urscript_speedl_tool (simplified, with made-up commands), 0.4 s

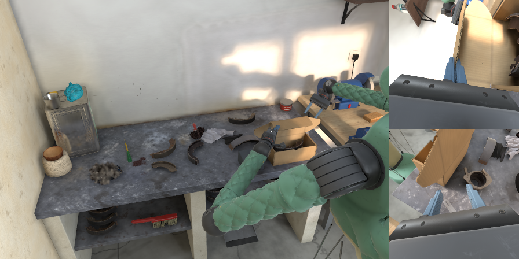R 669 1034 1633, -60 67 -45, -74 -26 62, 56. L 422 994 1441, 55 -10 83, -3 99 14, 2. Base. Camera 1209, -2 57 82, 100 4 0

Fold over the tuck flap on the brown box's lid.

right: speedl(in_tool([0.000, 0.000, 0.000, 0.00, 0.00, 0.00]), a=5)
right: rq_move(125)
left: speedl(in_tool([-0.004, 0.034, 0.003, 0.39, 0.00, 0.39]), a=5)
left: rq_move(251)
set_base([0.000, 0.000, 0.000])
